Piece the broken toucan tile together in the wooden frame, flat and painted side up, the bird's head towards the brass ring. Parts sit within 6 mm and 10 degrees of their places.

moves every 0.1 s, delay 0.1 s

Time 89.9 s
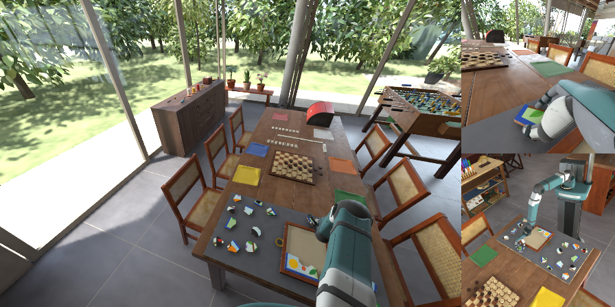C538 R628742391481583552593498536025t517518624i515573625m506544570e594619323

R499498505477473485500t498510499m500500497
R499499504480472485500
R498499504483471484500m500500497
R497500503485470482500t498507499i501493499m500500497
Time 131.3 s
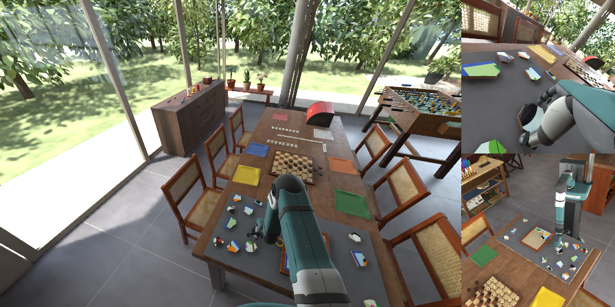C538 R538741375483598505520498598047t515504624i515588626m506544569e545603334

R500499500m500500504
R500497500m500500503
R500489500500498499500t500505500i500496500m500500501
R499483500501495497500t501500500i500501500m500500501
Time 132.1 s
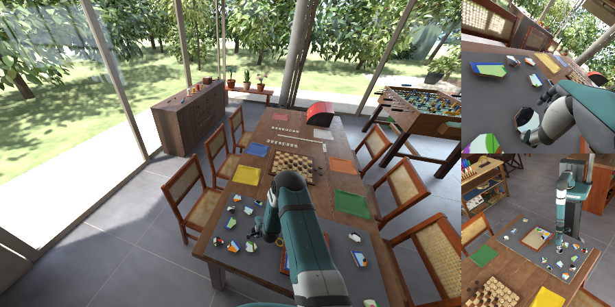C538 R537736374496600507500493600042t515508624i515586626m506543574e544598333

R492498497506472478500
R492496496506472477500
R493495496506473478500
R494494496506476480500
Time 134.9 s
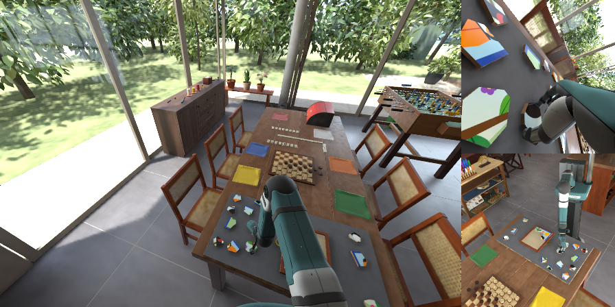C538 R536741374529594518452498587033t513514624i515579625m506544569e539604334

R505499503493532524500
R504500501495533524500t504511499m500500497
R504500500498533524500
R505500499501533524500m500500497
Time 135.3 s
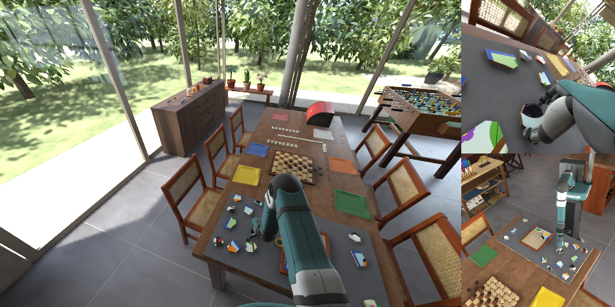C538 R537741374498600502497498600033t514514624i515580625m506544565e543602334

R505501498505532525500
R504502497507530525500
R504502497509525522500t500511499m500501499
R503500498508517515500
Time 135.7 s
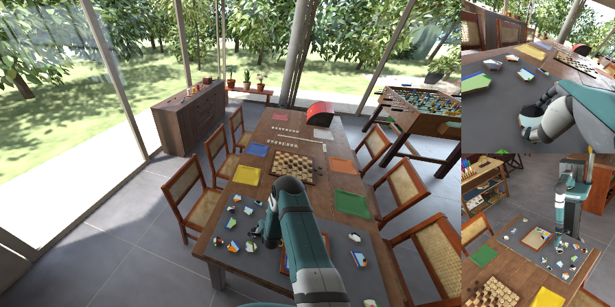C538 R537741374467593517542499591033t516514624i515580625m506544563e546605335

R500491500500499499500
R499480502493484485500
R506473498493486486500
R515473490495497494500
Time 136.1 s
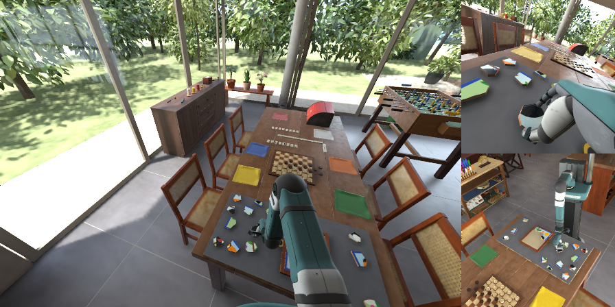C538 R538736374471595514537498593034t515514624i515580625m506545563e546602334

R528482483497505499500
R537492477497509500500
R542499474496510500500
R543500474496511500500
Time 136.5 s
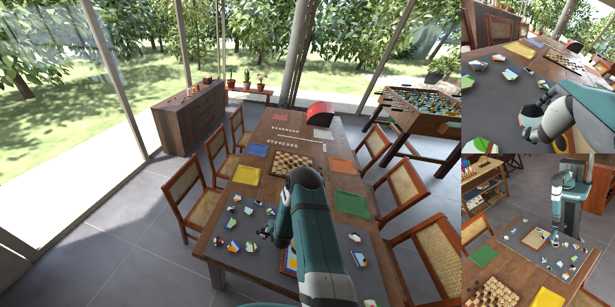C538 R550730366474596511544502590034t515514624i515580625m506545563e553592331

R543500474497511500500
R543500474497512500500
R544500473496512500500
R544500473496513501500
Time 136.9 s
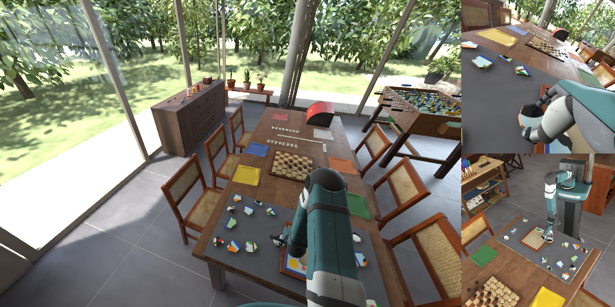C538 R568730355475596511559506581034t515514624i515580625m506545563e566591328

R544500474497513501500
R544500474497513501500
R541500474497513501500
R538501476497512501500t499511499
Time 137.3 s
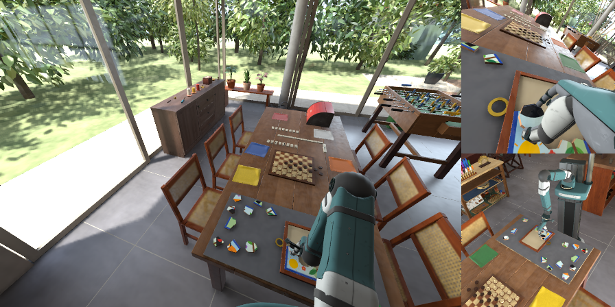C538 R586730344476596511573511567034t515514624i515580625m506545563e580589322

R530507481497509501500
R522513487498506500500
R512510493499503500500
R505504497
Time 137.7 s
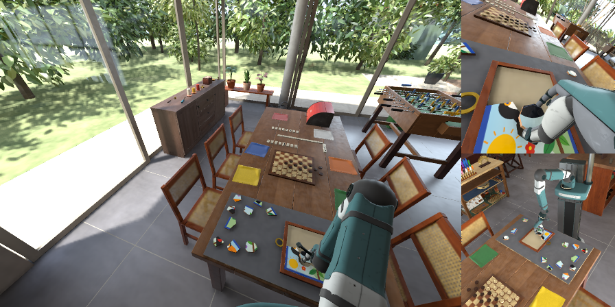C538 R596734338476596511580514558033t514514624i515580625m506545563e591591317

hold
hold
hold
hold
R501502500502503501500
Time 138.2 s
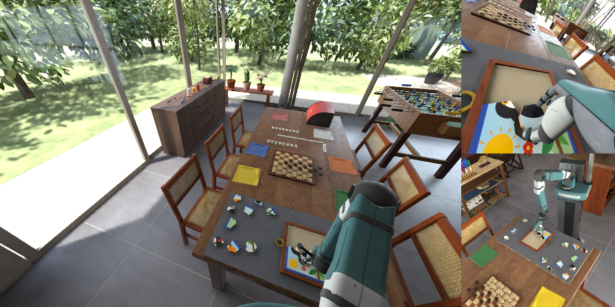C538 R597734337476596511581514557034t514514624i515580625m506545563e592592317

R501504501503505501500
R501507501
R500508500t501508499i501491499
R500507500t500503500i500497500
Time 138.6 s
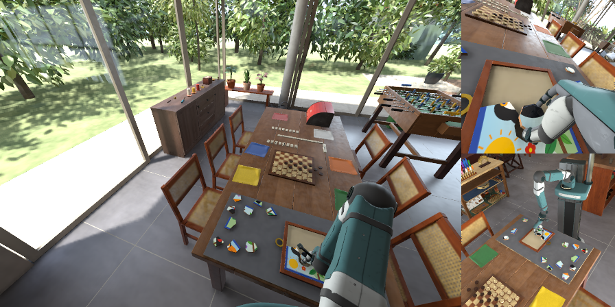C538 R597736338475596514583513554034t514514624i515580625m506545563e593594318

R500504500t500499500i500501500
R500502500t500497500i500503500
Rt500495500i500505500
Rt501494500i500506500m500499505
